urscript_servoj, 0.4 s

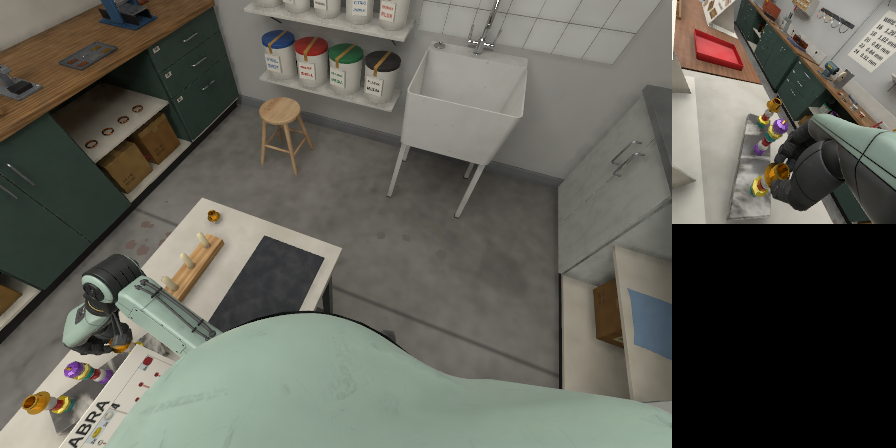R joints -39 15 104 28 -93 -41, 423 412 145, -1 0 -100, 3 100 0, 21, tips 19 35 148, 31 76 150, 8 76 150, -13 49 71. Torso joints 766. Base. Camera 98 -23 878, 53 -18 -83, -32 -95 0
servoj([-0.6749, 0.2693, 1.8066, 0.4822, -1.6202, -0.7237])
rq_move(208)
set_thumb([0.019, 0.035, 0.148])
set_index([0.031, 0.076, 0.150])
set_middle([0.008, 0.076, 0.150])
set_ring([-0.013, 0.049, 0.071])
set_torso([0.766])
set_base([0.000, 0.000, 0.0000])

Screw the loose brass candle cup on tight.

servoj([-0.8135, 0.1659, 1.9520, 0.0768, -1.4779, -0.1087])
rq_move(241)
set_thumb([0.022, 0.044, 0.146])
set_index([0.030, 0.071, 0.149])
set_middle([0.008, 0.071, 0.148])
set_ring([-0.013, 0.052, 0.068])
set_base([0.000, 0.000, 0.0001])
